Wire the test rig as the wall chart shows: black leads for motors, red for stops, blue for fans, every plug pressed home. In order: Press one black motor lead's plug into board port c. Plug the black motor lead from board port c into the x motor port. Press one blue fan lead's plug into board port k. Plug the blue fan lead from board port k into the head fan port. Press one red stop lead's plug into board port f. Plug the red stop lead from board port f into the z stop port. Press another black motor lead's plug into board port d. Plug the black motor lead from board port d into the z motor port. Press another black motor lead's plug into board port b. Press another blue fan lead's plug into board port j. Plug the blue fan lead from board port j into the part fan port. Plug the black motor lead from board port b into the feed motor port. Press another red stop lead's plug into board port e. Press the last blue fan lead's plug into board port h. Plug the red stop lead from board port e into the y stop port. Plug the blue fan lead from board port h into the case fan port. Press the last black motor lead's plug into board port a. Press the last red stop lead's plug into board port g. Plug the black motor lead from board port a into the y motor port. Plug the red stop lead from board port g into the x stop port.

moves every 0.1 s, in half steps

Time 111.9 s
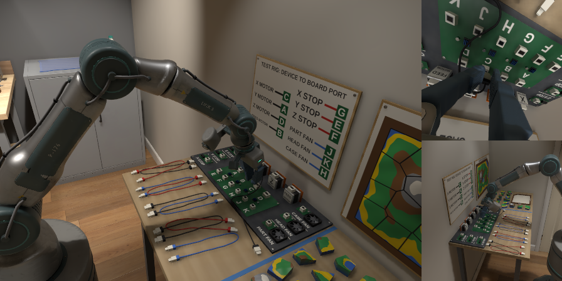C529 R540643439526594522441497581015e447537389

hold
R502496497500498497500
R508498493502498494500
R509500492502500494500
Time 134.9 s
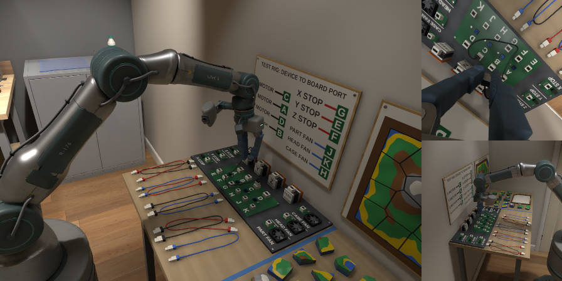C529 R536628450516599496422515561015e449543400

R506498604544524480500
R506500597543524479500
R505502588541524482500
R505508572536520484500
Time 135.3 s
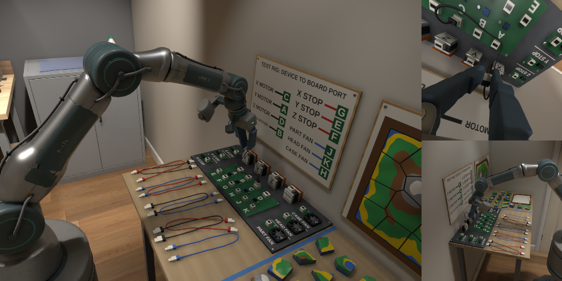C529 R537628468529594518434506575015e445541402

R504512555531516485500
R501516538520510490500
R500520523509506494500
R500518510504502498500
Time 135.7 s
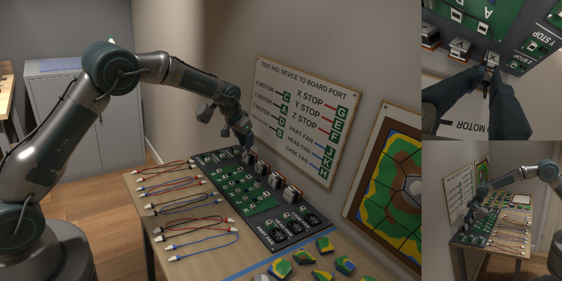C529 R538632478537588528441499581015e444541404

R499512502
R497506498
R497506498
hold
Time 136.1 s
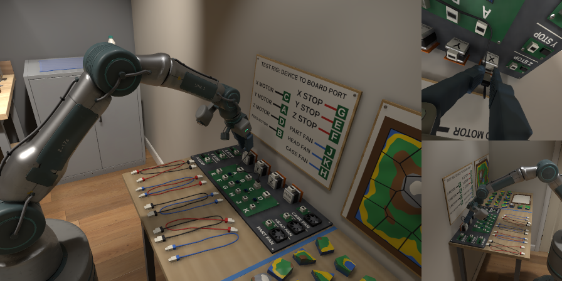C529 R538634478537588529441499580015e444542404

R498500499
hold
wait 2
R504498485504498498500
R508498476506496495500
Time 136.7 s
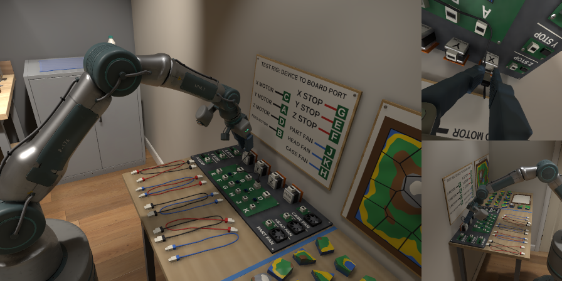C529 R538634478538588530440499580015e444541404

R509504479506498495500
R502510491
R498510499
R497500500
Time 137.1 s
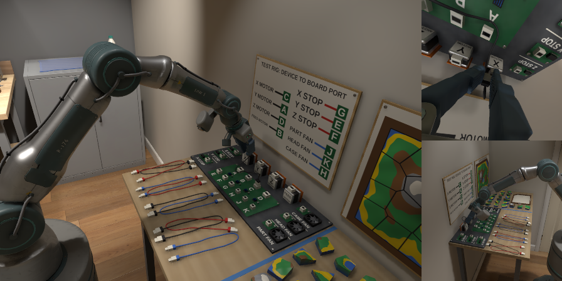C529 R540637475539586532439498579015e445541402

R492494509
R488494518
R489496514
hold
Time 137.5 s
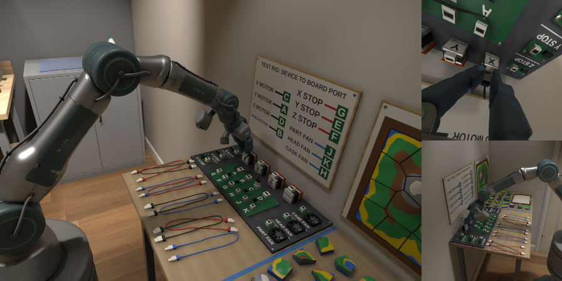C529 R538636478539586532439498579015e444541404

R497496498
hold
hold
R498496499500502500500
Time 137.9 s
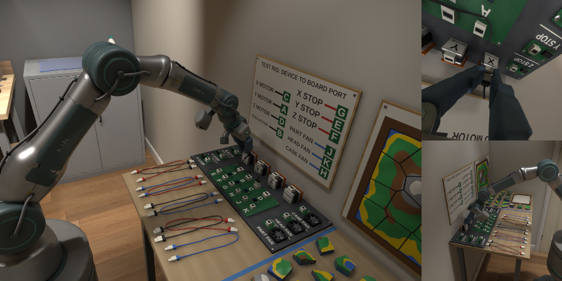C529 R538636478539586532439498580015e444541403

R500498497500504500500
hold
R497500498
R497502498
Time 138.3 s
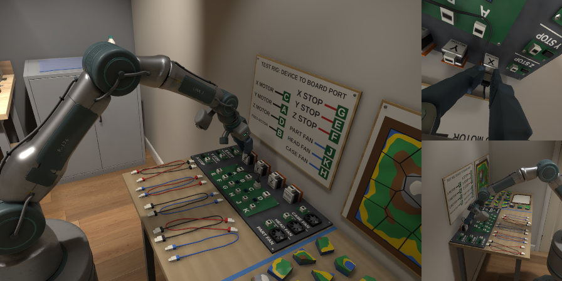C529 R538637478540586532441498581015e444541404

R498506499
R498506499
R498504499
R497506498499500502500
hold
